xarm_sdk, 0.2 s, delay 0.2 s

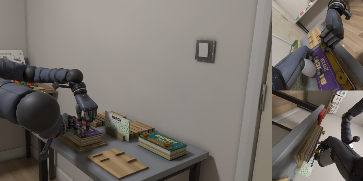R 475 -116 71, 93 14 -33, -15 99 0, 2, tips 15 38 122, 15 65 124, 7 45 62, -10 42 56, -22 41 51. L 511 -52 70, 0 0 -100, -18 98 0, 23, tips 15 -21 125, 15 -74 125, 6 -44 74, -10 -40 66, -21 -39 60. Base. Camera 103 -1150 482, 50 84 -21, 86 -51 4
right.set_servo_cartesian([475.1, -115.9, 70.9, -179.4, 70.5, -170.7])
right.set_gripper_position(19)
right.move_thumb(14.7, 37.5, 121.6)
right.move_index(15.2, 64.6, 123.7)
right.move_middle(6.6, 44.7, 62.4)
right.move_ring(-10.4, 42.2, 56.2)
right.move_little(-21.9, 41.5, 51.4)
left.set_servo_cartesian([511.3, -52.0, 69.6, -179.8, 0.0, -169.7])
left.set_gripper_position(204)
left.move_thumb(15.1, -20.9, 124.6)
left.move_index(14.6, -74.3, 125.5)
left.move_middle(6.5, -43.5, 74.2)
left.move_ring(-9.8, -39.9, 65.7)
left.move_little(-21.4, -38.7, 59.7)
base.move(0.0, 0.0, 0.0)

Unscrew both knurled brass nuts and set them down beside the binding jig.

right.set_servo_cartesian([468.8, -110.8, 70.8, -179.8, 70.0, -169.9])
right.set_gripper_position(0)
right.move_thumb(20.2, 69.5, 103.6)
right.move_index(24.2, 24.5, 100.1)
right.move_middle(6.6, 44.8, 62.3)
right.move_ring(-10.7, 42.4, 55.9)
right.move_little(-21.2, 40.7, 52.0)
left.set_servo_cartesian([510.8, -50.4, 62.2, -179.8, 0.0, -169.6])
left.set_gripper_position(173)
left.move_thumb(16.0, -23.8, 123.7)
left.move_index(14.7, -73.0, 125.2)
left.move_middle(6.4, -43.6, 73.5)
left.move_ring(-9.9, -40.0, 65.6)
left.move_little(-21.0, -38.8, 59.9)
